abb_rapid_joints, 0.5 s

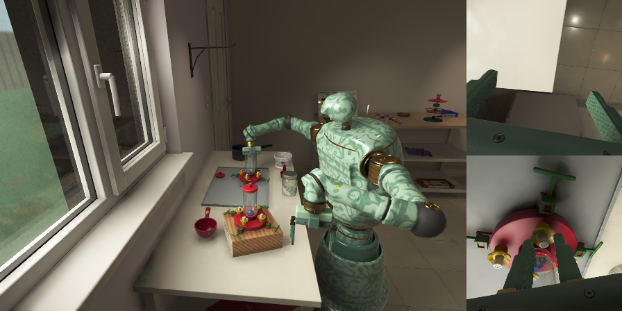R joints 96 87 -87 106 134 -92 -38, 444 -410 867, 4 35 -94, -99 14 0, 24. L joints 100 73 -76 117 132 -128 152, 460 380 934, 6 11 -99, -90 44 0, 110. Torso joints 213. Base. Camera 826 1015 1525, -17 -91 -37, -98 20 -4
T_ROB_R: MoveAbsJ [96.0,86.6,-86.7,106.3,134.0,-91.6,-38.1], vmax, fine, tool0;
T_ROB_R: g_MoveTo 24.2;
T_ROB_L: MoveAbsJ [100.2,73.4,-75.7,117.1,132.1,-127.5,151.6], vmax, fine, tool0;
T_ROB_L: g_MoveTo 109.6;
Set_torso [212.7];
Set_base [0.0,0.0,0.0];

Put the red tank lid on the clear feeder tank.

T_ROB_R: MoveAbsJ [102.3,74.6,-88.0,90.0,134.4,-102.6,-34.8], vmax, fine, tool0;
T_ROB_R: g_MoveTo 64.2;
T_ROB_L: MoveAbsJ [99.5,73.3,-75.8,116.9,131.3,-126.9,151.1], vmax, fine, tool0;
Set_torso [215.6];
